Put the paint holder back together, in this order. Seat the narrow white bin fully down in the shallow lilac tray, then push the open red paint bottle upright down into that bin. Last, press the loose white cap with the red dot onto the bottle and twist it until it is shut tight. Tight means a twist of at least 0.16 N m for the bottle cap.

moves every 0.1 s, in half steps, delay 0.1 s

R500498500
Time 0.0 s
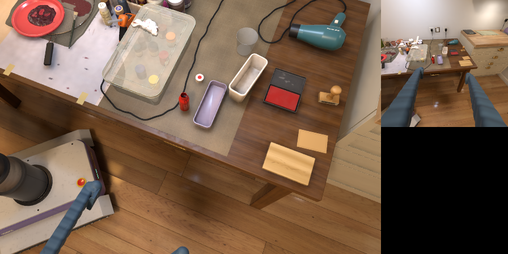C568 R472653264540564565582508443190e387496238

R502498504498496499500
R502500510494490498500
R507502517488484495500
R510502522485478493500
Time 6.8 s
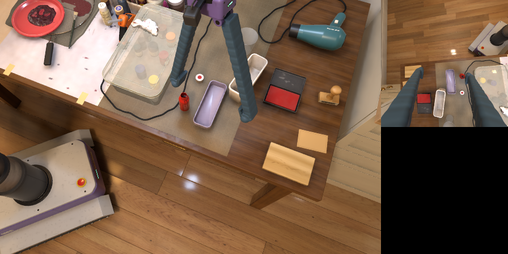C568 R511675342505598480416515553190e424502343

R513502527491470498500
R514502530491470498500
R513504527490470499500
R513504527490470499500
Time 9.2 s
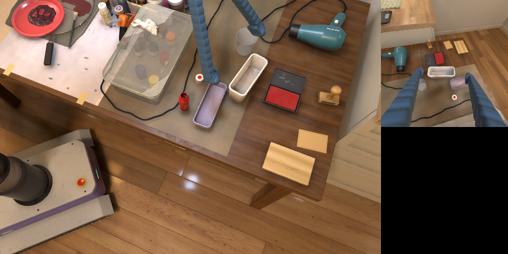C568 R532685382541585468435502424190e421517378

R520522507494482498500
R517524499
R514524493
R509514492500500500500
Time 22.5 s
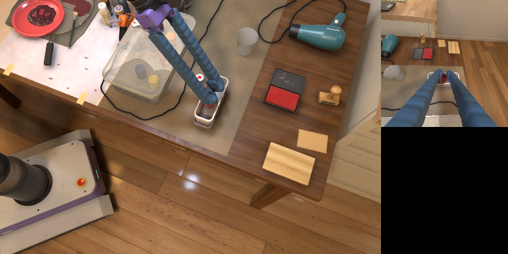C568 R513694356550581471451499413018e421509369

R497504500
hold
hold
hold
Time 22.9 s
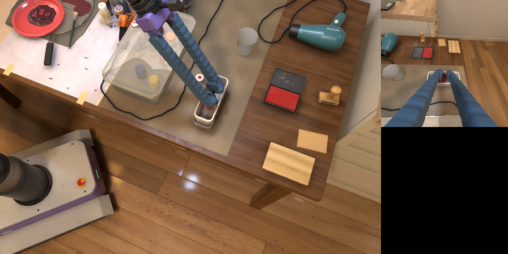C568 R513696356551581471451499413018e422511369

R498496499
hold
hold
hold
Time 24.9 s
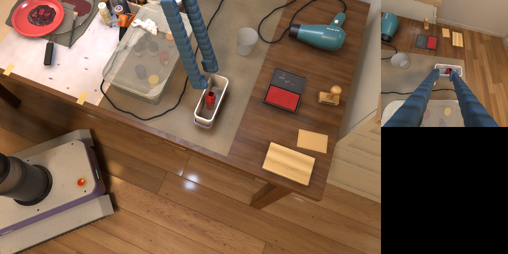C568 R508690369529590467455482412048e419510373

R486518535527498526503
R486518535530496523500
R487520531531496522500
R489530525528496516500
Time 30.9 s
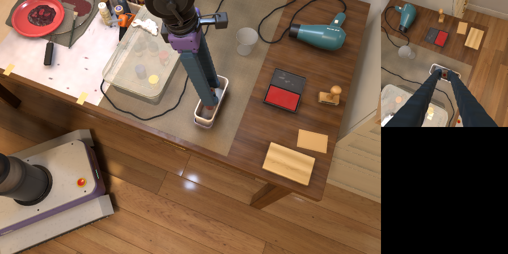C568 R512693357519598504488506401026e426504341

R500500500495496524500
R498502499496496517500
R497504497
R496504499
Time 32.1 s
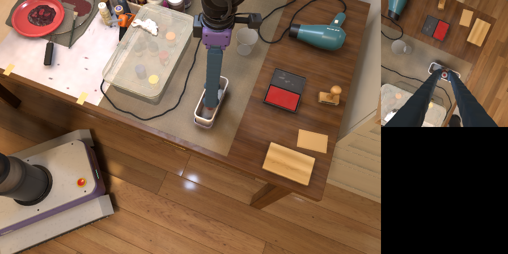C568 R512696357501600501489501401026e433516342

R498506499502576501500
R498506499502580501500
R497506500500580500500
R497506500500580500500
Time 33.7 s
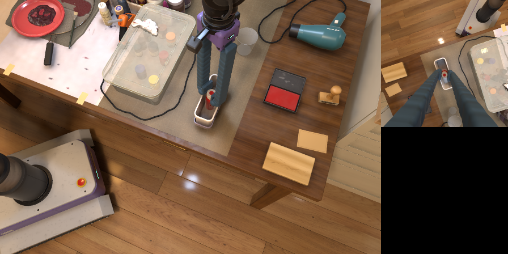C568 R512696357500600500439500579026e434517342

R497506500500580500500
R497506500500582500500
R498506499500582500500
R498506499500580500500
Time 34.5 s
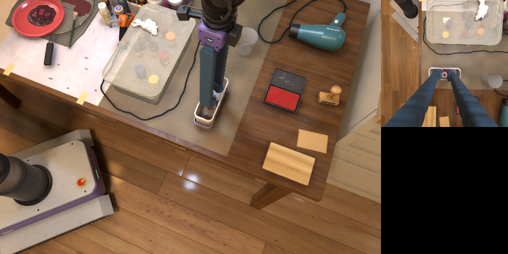C568 R512696357501600501553499585025e434517342

R498506499500582500500
R497506497501580498500
R498506499501580498500
R498506499500580500500
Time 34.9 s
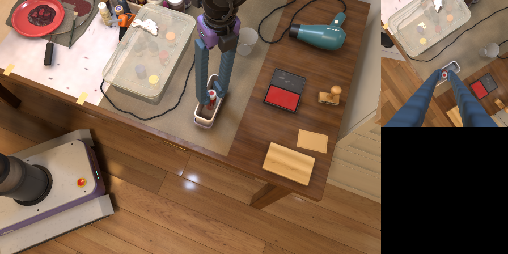C568 R512696357500600501592499538025e434517342

R498506499500580500500
R497506500500582500500
R496506499500582500500
R497506497500580500500
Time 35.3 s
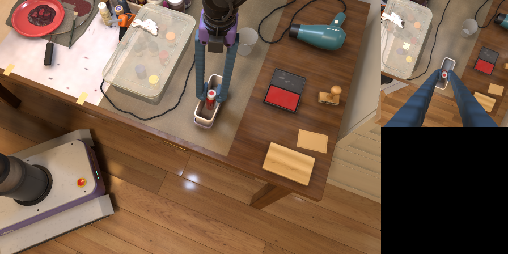C568 R512696358500600501598500478025e434517342

R497506497500580500500
R497504497500580500500
R497502500500580500500
R497500500500572500512
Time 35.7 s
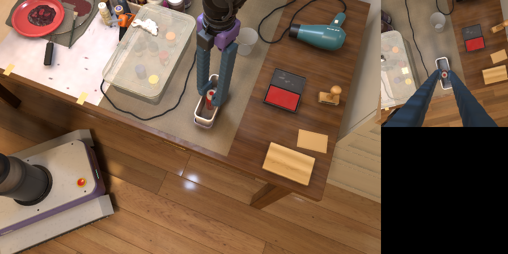C568 R512696357500600501573500432025e434517342

R496500499500540500500
R498500499500512500500
hold
R498492499500494500500
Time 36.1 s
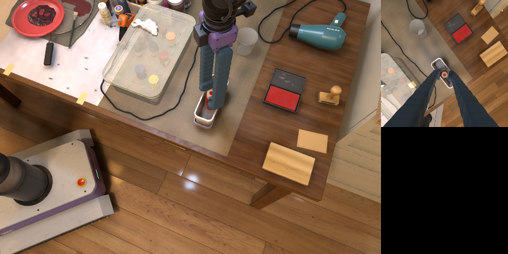C568 R512697357500600500540500408038e434517342

R497482500500472500500
R498474499500450500500
R498474499500434500500
R498476499501424498500
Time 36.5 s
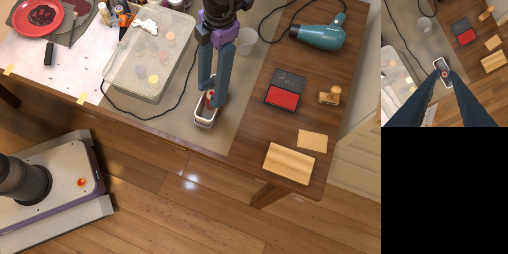C568 R512694357500600500557500418038e433516342

R498480499500420500500
R498486499498420499500
R500494500500420500462
R499496502500420500500
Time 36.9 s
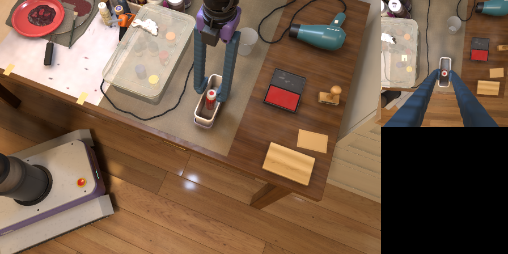C568 R512691357501600500593500465038e432513341

R498496499500420500500
R497498500500420500500
R498498499500420500500
R498502499500436500500
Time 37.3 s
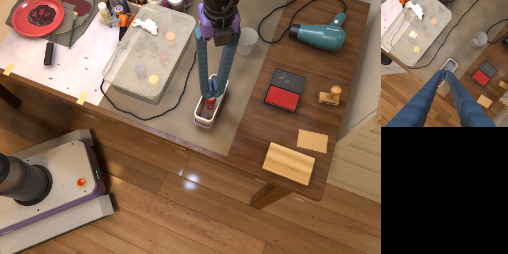C568 R512691357500600501597499525000e432513341

R498504499500464500500
R498506499500484500500
R498506499
R499504502
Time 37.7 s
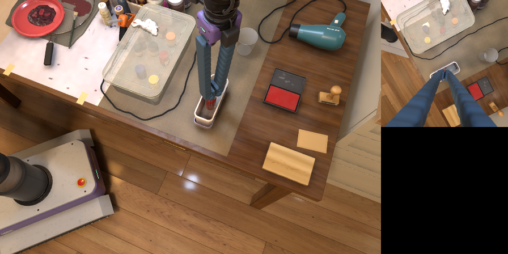C568 R512692357500600501584500555000e433514341

hold
hold
hold
R496506499500502500500
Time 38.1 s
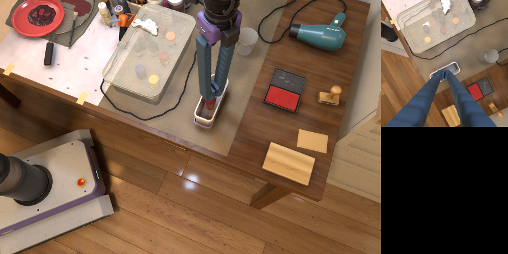C568 R512692357500600501583500555000e433515341

R496512499500506500500
R496516499500512500500
R496522499500518500500
R494528500500528500500
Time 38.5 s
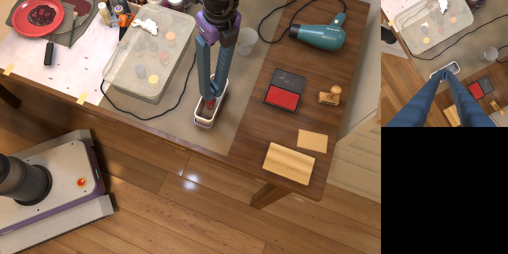C568 R512692357500600501586499550000e433515342

R494532500500536500500
R494536500500542500500
R496538499502548501500
R496538499502552501500
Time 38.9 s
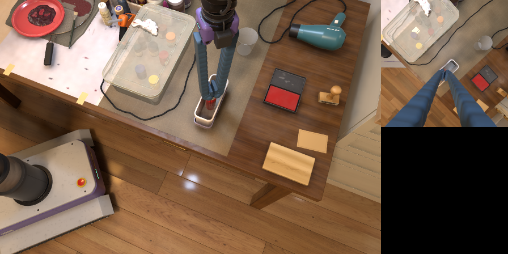C568 R512693357501600500597499525000e433515342

R496540499502552501500
R494540500499552502500
R494540500499552502500
R496540499500546500500
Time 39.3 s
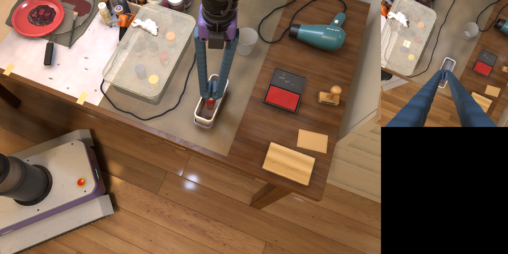C568 R512693357501600500599499487000e433515342

R494542498502532501500
R503500500499486502500
hold
hold
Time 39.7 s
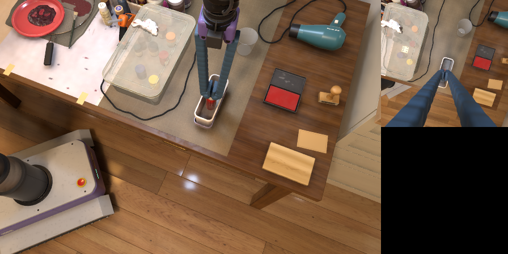C568 R513692358501600500598499481000e433515342

hold
hold
R493474499501502498510
R487444497502502494540
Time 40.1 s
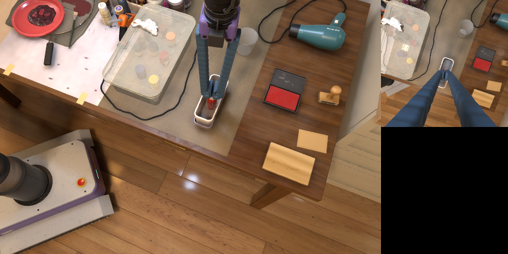C568 R513692358501600500598499482000e433515342

R477422496503500487540
R466424494503500481527
R461428493504502477538
R458430493505500476500
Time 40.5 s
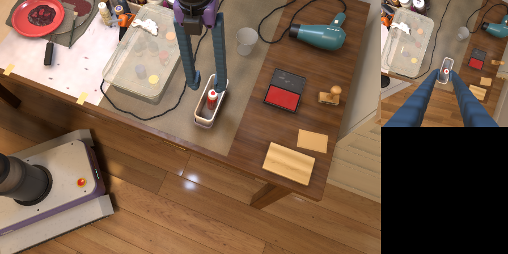C568 R508677357513599503597488481048e422498340

R457432492505500476535
R464444493504500480500
R476460495502500486500
R487480497
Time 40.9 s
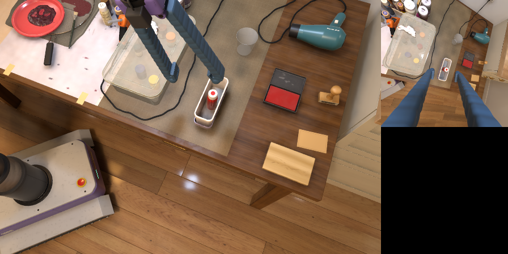C568 R500665355530595506594472480094e404479336

R496492499500500500500
R500498500
hold
hold
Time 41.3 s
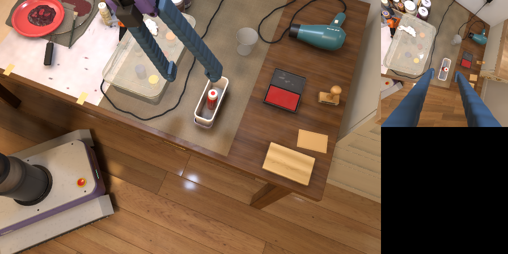C568 R499663355533594506593469480094e401476336

hold
hold
R500500500
hold
hold
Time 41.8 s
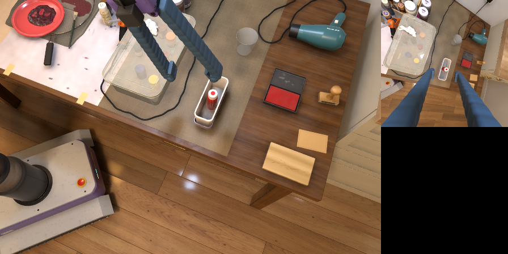C568 R499663355533594506593469480094e401476336

hold
hold
R498496499
hold
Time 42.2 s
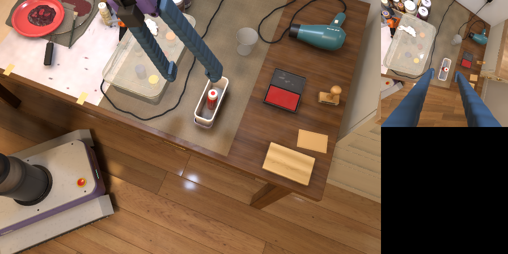C568 R499663355533594506593469480094e401477336

hold
hold
hold
hold
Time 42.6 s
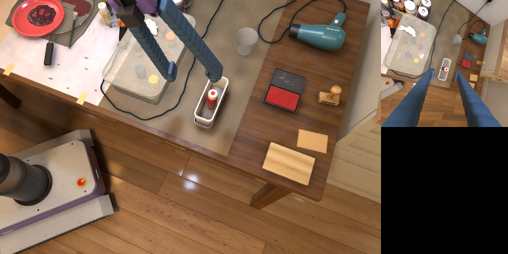C568 R499663355533594506593469480094e401476336

done
